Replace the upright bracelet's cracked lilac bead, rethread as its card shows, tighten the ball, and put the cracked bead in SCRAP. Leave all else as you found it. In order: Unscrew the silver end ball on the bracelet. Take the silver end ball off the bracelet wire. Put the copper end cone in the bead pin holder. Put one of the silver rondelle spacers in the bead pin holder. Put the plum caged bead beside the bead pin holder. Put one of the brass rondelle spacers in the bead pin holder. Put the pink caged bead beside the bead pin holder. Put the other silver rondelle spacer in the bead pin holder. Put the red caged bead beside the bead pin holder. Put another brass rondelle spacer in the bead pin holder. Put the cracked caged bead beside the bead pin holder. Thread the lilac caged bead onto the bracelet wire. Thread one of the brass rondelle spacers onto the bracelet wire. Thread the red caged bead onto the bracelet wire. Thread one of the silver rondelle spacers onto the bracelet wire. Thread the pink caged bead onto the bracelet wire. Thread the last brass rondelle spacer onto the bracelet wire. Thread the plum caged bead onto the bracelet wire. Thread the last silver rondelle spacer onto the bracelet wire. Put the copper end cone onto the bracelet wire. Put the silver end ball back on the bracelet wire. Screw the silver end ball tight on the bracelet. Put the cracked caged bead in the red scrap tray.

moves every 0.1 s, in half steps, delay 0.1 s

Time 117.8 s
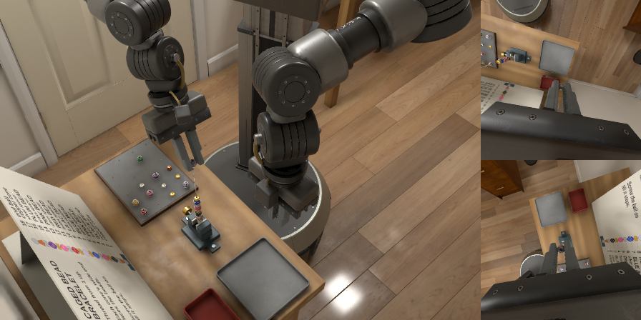C550 R478697409525591468420500439015e413624469 L515694377500600500567500425010e564607412

R500506500
R500506500
R500506500
R502506502
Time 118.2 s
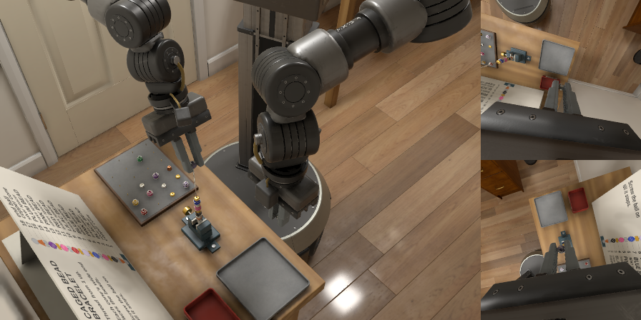C550 R478698409525591468420500439015e413625469 L515694377500600500567500425010e564607412

hold
R500502500
hold
hold
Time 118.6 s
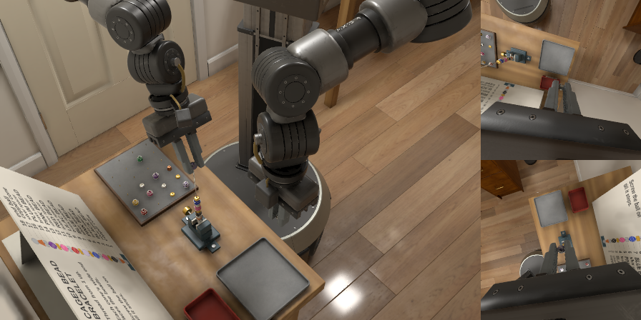C550 R478699409525591468420500439015e413626469 L515694377500600500567500425010e564607412

hold
R500506502
R500514502
R500534500
R500552500
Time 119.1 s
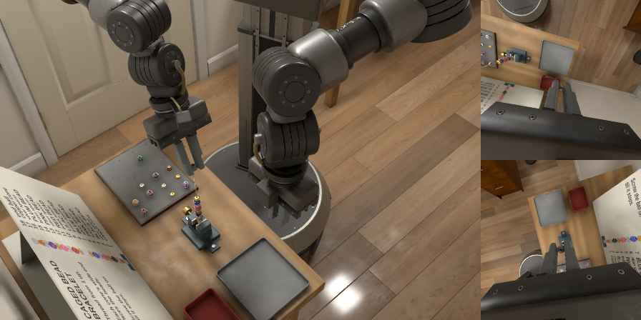C550 R478701409525591468421500439015e413627469 L515694377500600500567500425010e564607412

R500568500
R500574500
R500572500
R500562502
